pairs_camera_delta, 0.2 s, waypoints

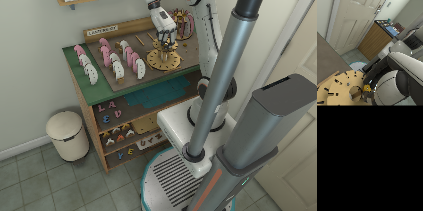R 37 -339 1213, -6 65 75, 69 57 -44, 14, tips 21 48 176, 34 84 179, 9 82 177, -14 60 80, -31 59 73. Base. Camera 1699, 7 -65 -75

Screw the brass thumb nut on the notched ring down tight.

position x=+0 y=+0 z=+0 rotation rx=-0.1 ry=-0.3 rz=-0.2 grip=-14 thumb thumb_x=+1 thumb_y=+3 thumb_z=+0 index index_x=+0 index_y=-3 index_z=-1 middle middle_x=+0 middle_y=-2 middle_z=+0 ring ring_x=+0 ring_y=+1 ring_z=+0 little little_x=+1 little_y=+0 little_z=+0 | base forward=+0 left=+0 turn_left=+0.0
